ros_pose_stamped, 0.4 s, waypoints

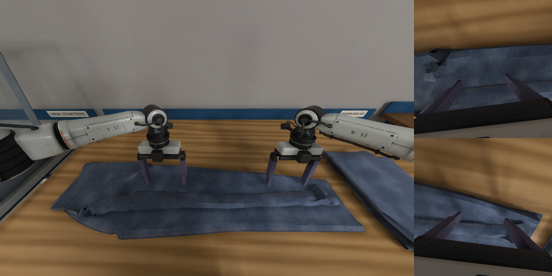R 453 -302 35, -20 -1 -98, 1 -100 0, 126. L 456 157 35, -21 0 -98, 0 -100 0, 126. Base. Head 0 40. Camera 155 0 503, 77 0 -64, 0 -100 0
right_pose: {position: {x: 0.4529, y: -0.3023, z: 0.0354}, orientation: {x: 0.995, y: 0.004, z: -0.101, w: 0.003}}
right_gripper: {position: 0.1259}
left_pose: {position: {x: 0.4560, y: 0.1571, z: 0.0352}, orientation: {x: -0.994, y: 0.002, z: 0.105, w: 0.002}}
left_gripper: {position: 0.1258}
base: {forward: 0.0000, left: 0.0000, turn_left: 0.000}
head: {pan: 0.002, tilt: 0.700}

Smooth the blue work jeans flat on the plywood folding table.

right_pose: {position: {x: 0.4532, y: -0.3024, z: 0.0293}, orientation: {x: 0.995, y: 0.004, z: -0.101, w: 0.003}}
left_pose: {position: {x: 0.4558, y: 0.1572, z: 0.0286}, orientation: {x: -0.995, y: 0.002, z: 0.105, w: 0.002}}
base: {forward: 0.0001, left: 0.0000, turn_left: 0.000}
